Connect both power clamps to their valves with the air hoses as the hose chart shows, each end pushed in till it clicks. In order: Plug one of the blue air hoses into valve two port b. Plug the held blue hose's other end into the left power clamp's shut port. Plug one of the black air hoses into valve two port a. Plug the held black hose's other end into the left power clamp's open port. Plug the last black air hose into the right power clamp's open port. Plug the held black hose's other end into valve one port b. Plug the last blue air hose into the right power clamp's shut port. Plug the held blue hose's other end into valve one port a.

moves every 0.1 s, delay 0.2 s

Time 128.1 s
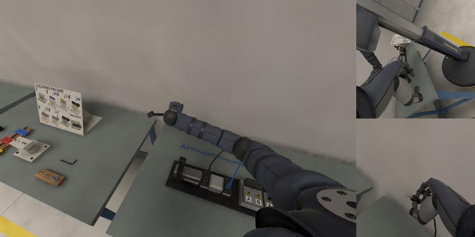C545 R493626393505590544505456590003t518533606i518558607m507545563r490542556l478541551e563602316 L415646237525589537406514531016t517475606i517431607m507456574r490460566l479461559e365530211

R497446497518487492500e518484507
R498446496518486492500e521482506
R498447495518485493500e523482505
R498448495517484494500e525481504
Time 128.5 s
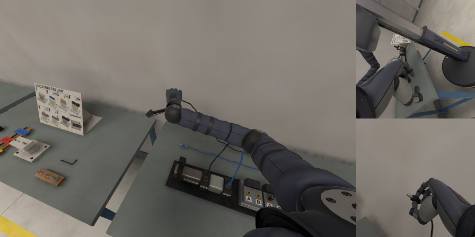C545 R491598393504571570479432570003t519533606i518557607m507545563r490543556l478541551e571595320 L415646237525589537406514531016t517475606i517431607m507456574r490460566l479461559e365530211

R498451494517484494500e526480503
R499454494516483494500e526479501
R499457493515483495500e526480498
R500462493514483495500e526481496
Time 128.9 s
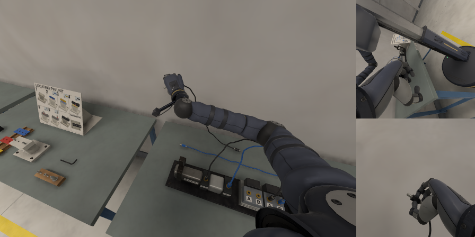C545 R490578391492554584460421547003t519533606i518557607m507545563r490543556l478541551e582586321 L415645237525589537406514531016t517475606i517431607m507456574r490460566l479461559e365530211

R501467493513483495500e525481495
R501471492511483496500
R501474492510483496500
R501477492509483496500
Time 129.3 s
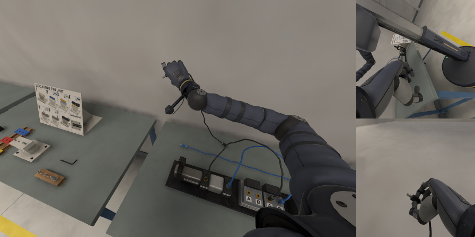C545 R489563388474538588445418519003t519533606i518557607m507545563r490543556l478541551e593578319 L415646237525589537406514531016t517475606i517431607m507456574r490460566l479461559e365530211

R501478492508483497500
R500480492507484497500
R501480492506484497500
R501480492505483497500
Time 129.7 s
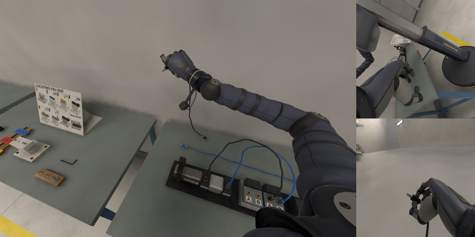C545 R489552383452529583439421492003t519533606i518557607m507545563r490543556l478541551e599573317 L415646237525589537406514531016t517475606i517431607m507456574r490460566l479461559e365530211

R501480492505484497500t500516490
R500480491505484497500
R501480491504484497500
R501481490504484497500
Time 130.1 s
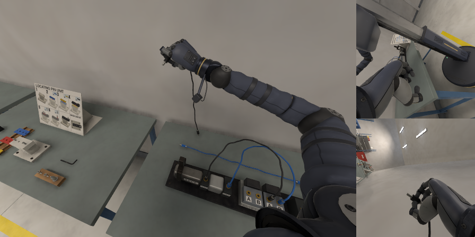C545 R488544380436526572440425473003t519534606i518558607m507545563r490543556l478541551e602567316 L415646237525589537406514531016t517475606i517431607m507456574r490460566l479461559e365530211

R500482488504484497500
R500483487503484496500
R500484486503484495500
R500485484503484495500
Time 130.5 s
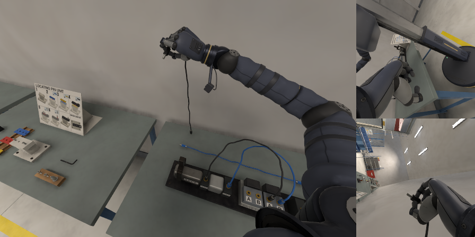C545 R488536374422526557444430455003t519534606i518558607m507545563r490543556l478541551e602562317 L415646237525589537406514531016t517475606i517431607m507456574r490460566l479461559e365530211

R500486482503485494500
R500485480504485494500
R500485478504485493500
R500487476504485492500
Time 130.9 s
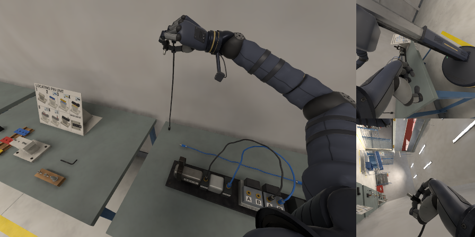C545 R488530366413530539451437439003t519534606i518558607m507545563r490543556l478541551e600555319 L415646237525589537406514531016t517475606i517431607m507456574r490460566l479461559e365530211

R500487474504485492500
R499487472504485492500
R499488470505485492500
R499490469505486492500
